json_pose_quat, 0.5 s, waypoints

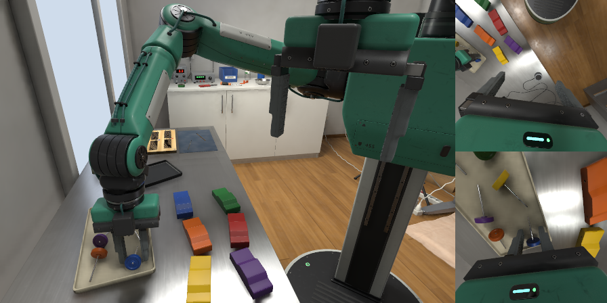R 639 -410 839, 6 5 -100, -67 74 0, 32. L 568 -106 1135, 0 0 -100, 0 100 0, 110. Camera 862 -51 1238, -77 -49 -41, -55 84 2
{"right": {"position": [0.639, -0.410, 0.839], "rotation": [0.037, -0.361, 0.932, 0.015], "gripper": 0.032}, "left": {"position": [0.568, -0.106, 1.135], "rotation": [0.001, 0.000, -1.000, -0.001], "gripper": 0.110}}

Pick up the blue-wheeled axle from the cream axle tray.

{"right": {"gripper": 0.000}, "left": {"position": [0.569, -0.105, 1.135], "rotation": [0.001, 0.000, -1.000, -0.002], "gripper": 0.039}}
